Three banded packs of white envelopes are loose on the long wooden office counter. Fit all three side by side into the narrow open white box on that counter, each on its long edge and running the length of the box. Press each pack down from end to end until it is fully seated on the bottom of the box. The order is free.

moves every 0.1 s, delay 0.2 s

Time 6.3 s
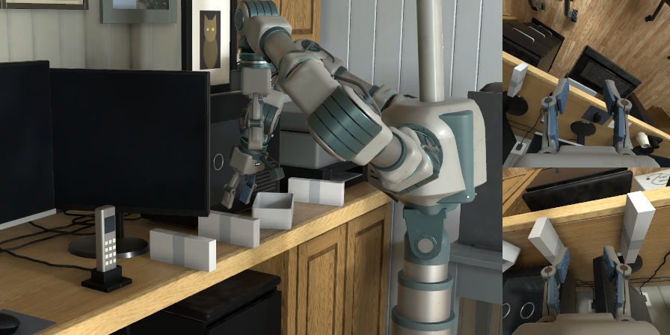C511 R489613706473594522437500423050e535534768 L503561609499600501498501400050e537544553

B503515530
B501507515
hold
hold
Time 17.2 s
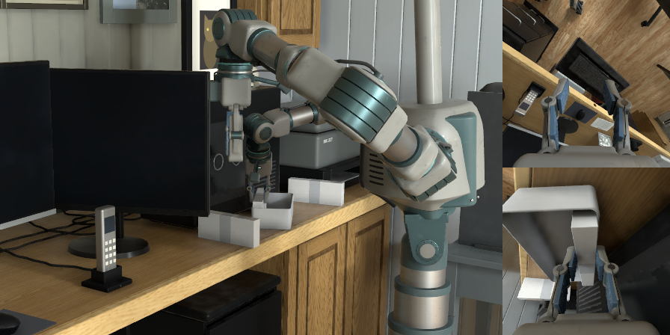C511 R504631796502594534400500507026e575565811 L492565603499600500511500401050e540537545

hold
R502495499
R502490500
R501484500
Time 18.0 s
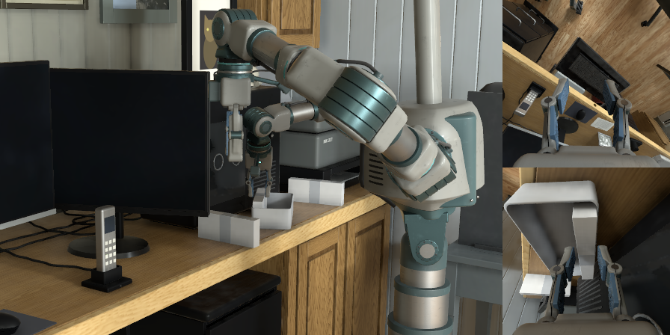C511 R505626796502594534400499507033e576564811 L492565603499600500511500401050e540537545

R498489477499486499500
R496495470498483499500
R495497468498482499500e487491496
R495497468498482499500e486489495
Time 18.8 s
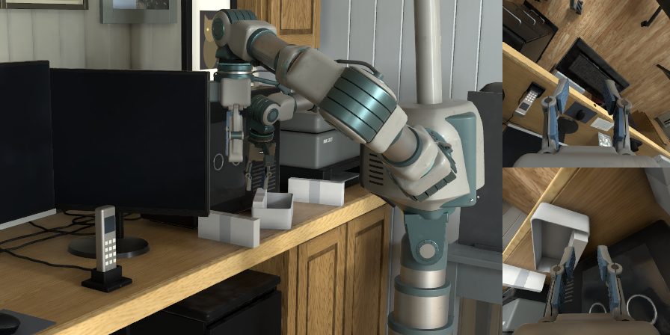C511 R502618776492595529405501468033e570559809 L492565603499600500511500401050e540537545

R496497469497482499500
R496497469497482499500
R496497469497482499500e483491491
R496497469497482499500e482489489
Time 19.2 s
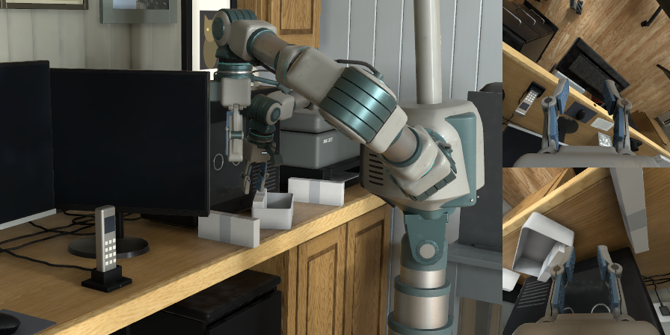C511 R500617762487596523417502444033e564556807 L492565603499600500511500401050e540537545

R496496469498482499500
R496497472498484499500
R497498477498487499500
R499498486498492500500
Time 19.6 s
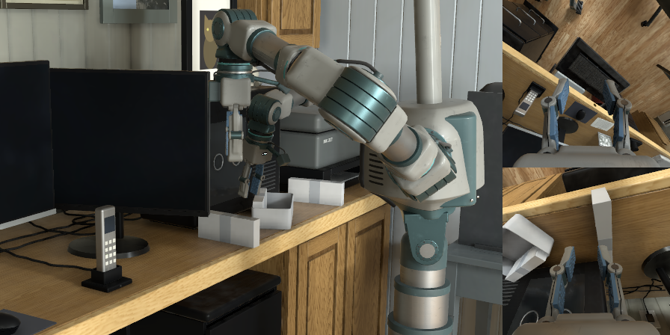C511 R498616749483597515436501423033e556552803 L492565603499600500511500401050e540537545

R501498494
hold
hold
hold
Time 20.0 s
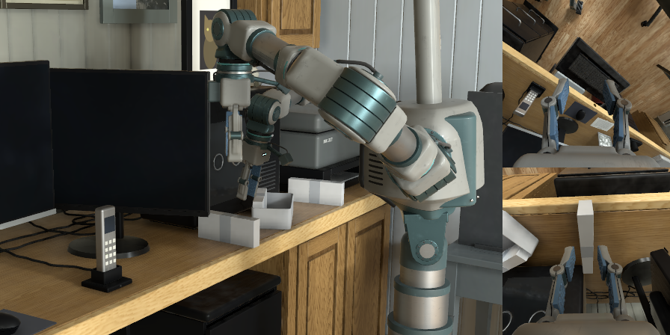C511 R497616742482598511446500416033e553551801 L492565603499600500511500401050e540537545

hold
hold
R501499501
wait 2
R492505506500499500517
R484512511
R478518514
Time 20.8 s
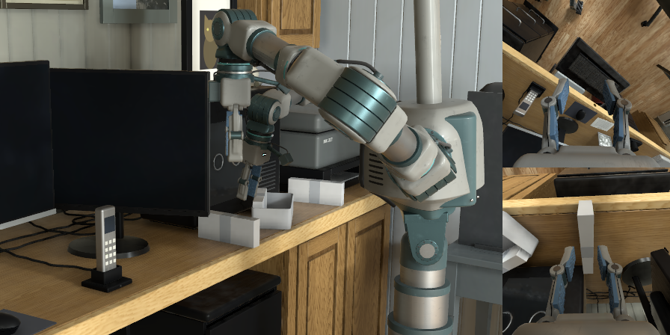C511 R497616742482598511446500416033e553552801 L492565603499600500511500401050e540537544

R477520514
R483520510
R492518505
R498517502e495504498
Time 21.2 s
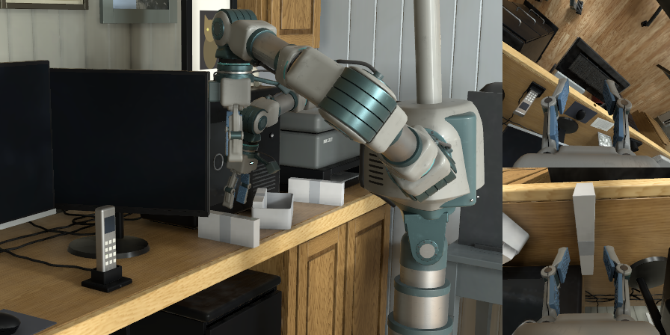C511 R488624747483598511447500415050e550555800 L492565603499600500511500401050e540537544

R501515501
R501508500
R501502500
hold
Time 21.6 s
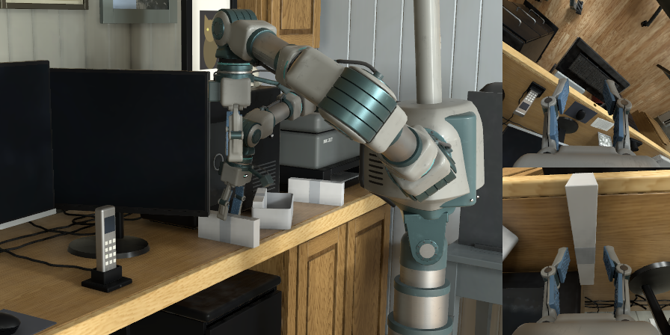C511 R485632749482598511447500415050e548558800 L492565603499600500511500401050e540537544

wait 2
R501499500500500500460
R501499500500500500460
R501498500500500500460
R501498500500500500466
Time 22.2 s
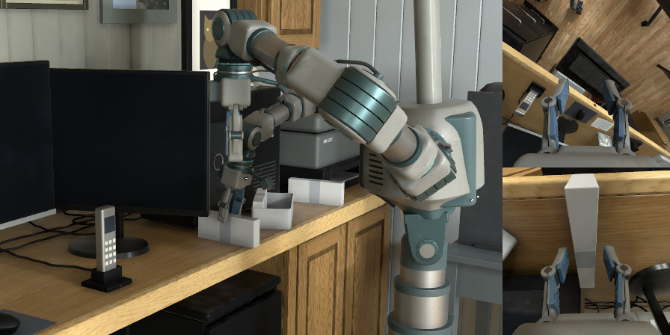C511 R485633749482598511447500415048e548558800 L492565603499600500511500401050e540537544

hold
hold
hold
hold
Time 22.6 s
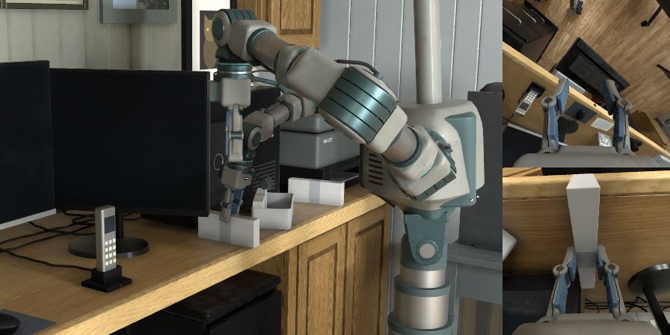C511 R485633749482598511447500415026e548558800 L492565603499600500511500401050e540537544

R501486500
R501472500
R502460500
R502454501
R505458505500502500500e508484500
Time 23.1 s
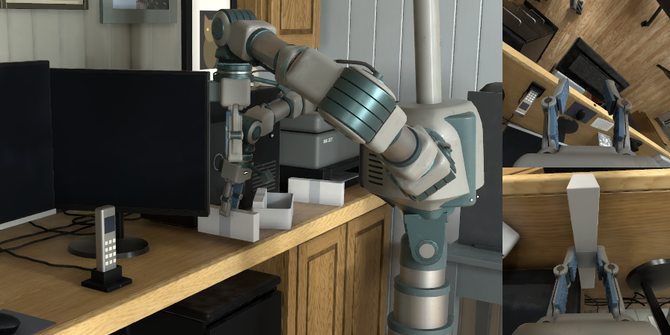C511 R485627749482598511447500415026e549557800 L492565603499600500511500401050e540537544

R509468509500505500500
R512479514499510501500
R515488518499515502500
R517494521499518503500
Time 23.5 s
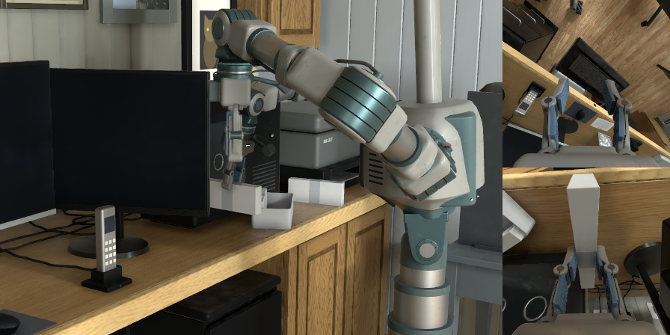C511 R487610751482598511444499417026e554551801 L492565603499600500511500401050e540536544

R519497523499518503500
R520499523499518503500
R520499523499518503500
R519498523499518503500
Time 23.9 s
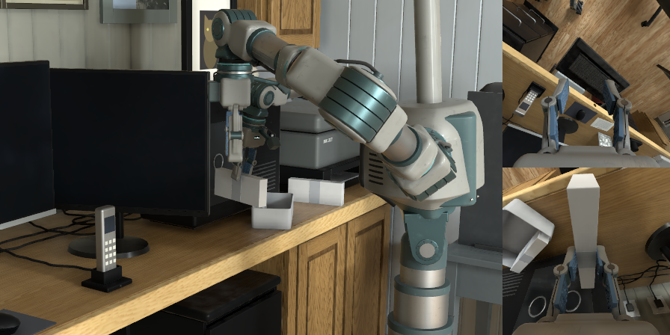C511 R494607759481597514426495433026e564554806 L492565603499600500511500401050e540537544

R519498523499518502500
R520498523498518502500
R520498523498518503500
R520498523499518503500
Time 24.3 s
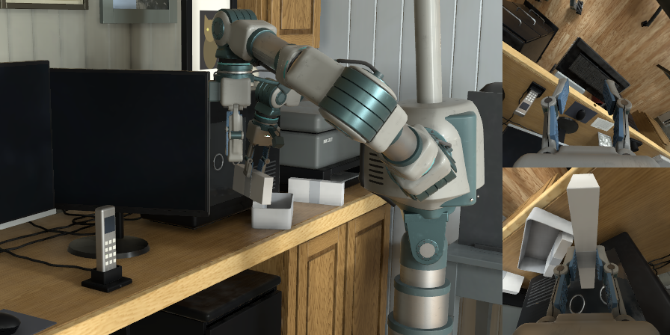C511 R502607770481597517411490456026e575559811 L492565603499600500511500401050e540537544

R520498523499518503500
R520498523499518502500
R519498522499517502500
R516498518499515502500
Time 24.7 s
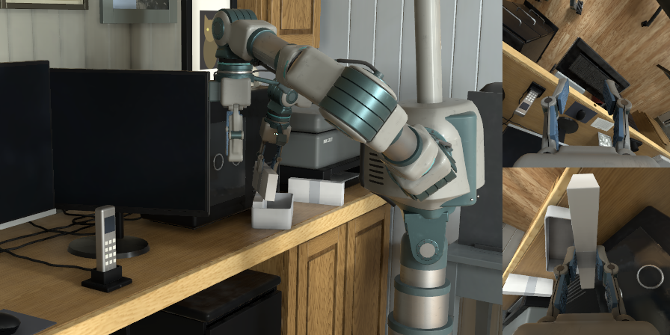C511 R510607780481596519403485482026e587567813 L492565603499600500511500401050e540537544

R513498514500512502500
R507498507
R503498501500502500500
R501498499
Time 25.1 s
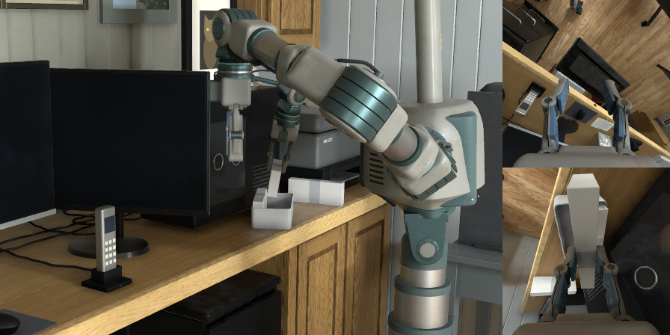C511 R517607789483596521402481505026e596572813 L492565603499600500511500401050e540537544

hold
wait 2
R501498498
hold
R501497498
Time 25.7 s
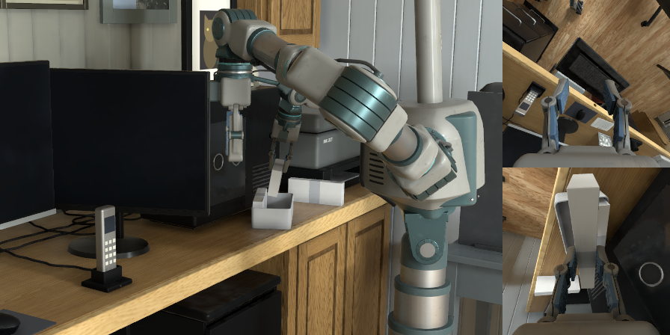C511 R518607790483596522402481507026e596572813 L492565603499600500511500401050e540537545

hold
hold
hold
R503501511501500502500
